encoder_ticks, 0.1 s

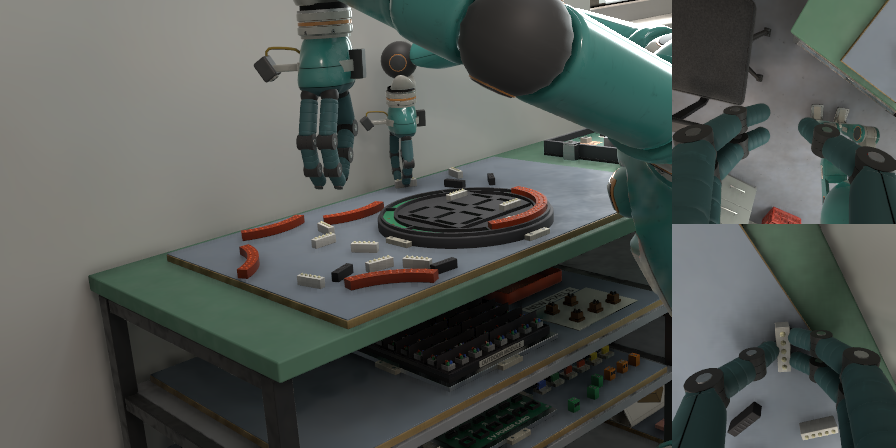R joints 116 79 -94 67 104 -79 73, 612 -450 35, 4 -3 -100, 47 -88 5, 7, tips 0 -13 145, 12 11 147, -12 11 147. L joints 150 95 -95 105 -66 106 -49, 450 345 239, 1 5 -100, 0 -100 -5, 24, tips 0 21 145, 12 -20 146, -12 -20 146. Torso joints 353. Base. Camera 85 1278 463, 35 -89 -27, -94 -34 -9
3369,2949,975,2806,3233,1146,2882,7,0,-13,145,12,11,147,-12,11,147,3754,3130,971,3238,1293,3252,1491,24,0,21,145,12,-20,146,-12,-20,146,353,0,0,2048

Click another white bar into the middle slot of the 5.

3381,2958,979,2822,3230,1132,2889,0,0,3,138,12,-1,141,-12,-1,141,3754,3130,971,3238,1293,3251,1491,23,0,21,145,12,-20,146,-12,-20,146,353,0,0,2048
